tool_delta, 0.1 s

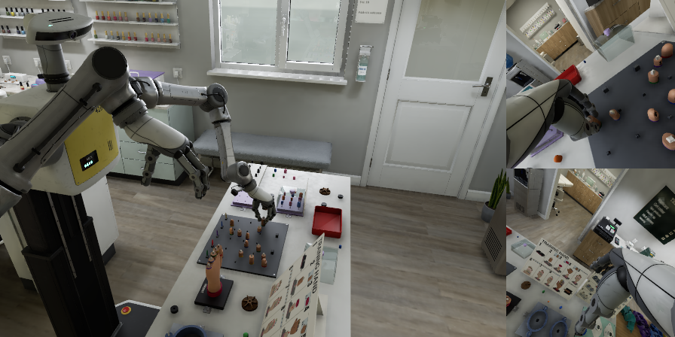R -155 378 609, 0 100 0, 97 0 -24, 104, tips 9 -10 133, 25 112 135, 7 113 135, -11 113 131. L 52 916 1190, 0 100 0, -97 0 24, 11, tips 16 -37 134, 25 -62 136, 7 -66 136, -11 -44 70. Base. Camera 951, 1 49 87, 100 -1 0

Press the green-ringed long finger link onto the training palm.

R500500500500500500500 L500500498500500500489t501494499i500502499m500504498r500500497 B500500500
